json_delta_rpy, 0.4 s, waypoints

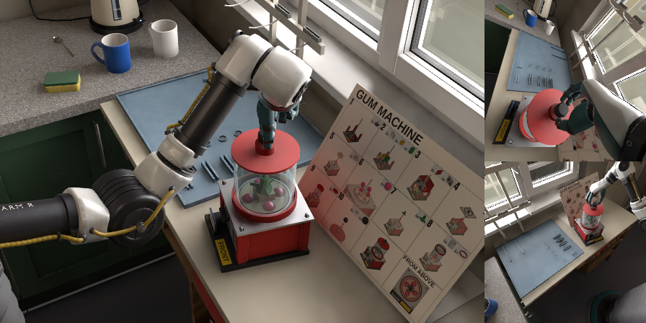R 636 -236 282, -1 2 -100, 71 71 1, 35, tips 15 22 125, 24 72 126, 6 71 125, -10 40 66, -21 40 59. Base. Camera 17 -832 969, 51 55 -66, 73 -68 0

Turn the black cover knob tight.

{"arm": {"position": {"x": -1.5, "y": 0.9, "z": -0.3}, "rotation": {"roll": 0.5, "pitch": 0.2, "yaw": 0.2}, "grip": 0.30, "thumb": {"thumb_x": 0.0, "thumb_y": 6.0, "thumb_z": 0.0}, "index": {"index_x": 0.0, "index_y": -6.0, "index_z": 0.0}, "middle": {"middle_x": 0.0, "middle_y": -5.0, "middle_z": 0.0}, "little": {"little_x": -0.1, "little_y": -0.8, "little_z": 0.5}}, "base": {"forward": -0.1, "left": -0.1, "turn_left": 0.0}}
